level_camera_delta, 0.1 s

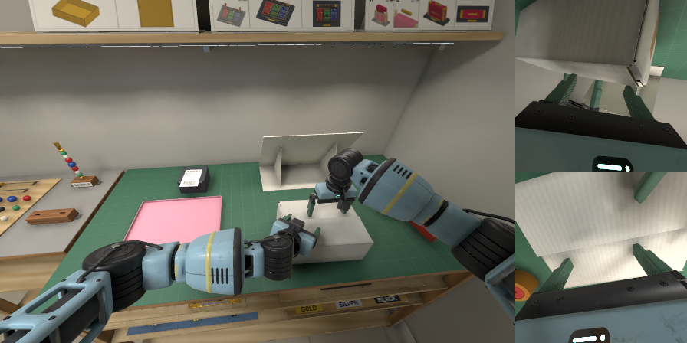R 237 510 423, 0 100 4, -100 0 -9, 110. L 141 500 362, 48 47 74, -84 1 54, 85. Base. Camera 627, 0 62 78, 100 0 0

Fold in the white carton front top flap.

R500504499499500500501 L492502515500500500495 B500500500
